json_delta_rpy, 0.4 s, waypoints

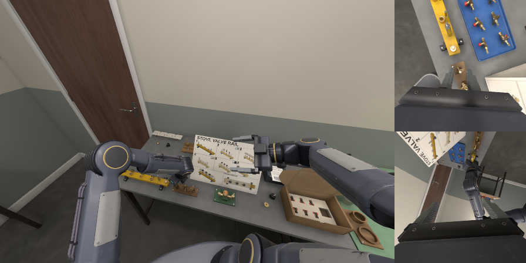R 355 -237 416, 54 72 -43, -84 41 -36, 110. L 495 5 97, 30 25 -92, 63 -78 0, 30. Base. Head -13 39. Camera 56 -20 798, 76 -17 -62, -22 -97 0

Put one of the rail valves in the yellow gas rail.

{"right": {"position": {"x": 0.0, "y": -0.1, "z": 0.0}, "rotation": {"roll": -0.1, "pitch": -0.1, "yaw": 0.0}}, "left": {"position": {"x": 1.3, "y": 1.1, "z": -27.4}, "rotation": {"roll": 0.0, "pitch": -0.4, "yaw": 0.0}}, "base": {"forward": -0.2, "left": -0.1, "turn_left": 0.0}}
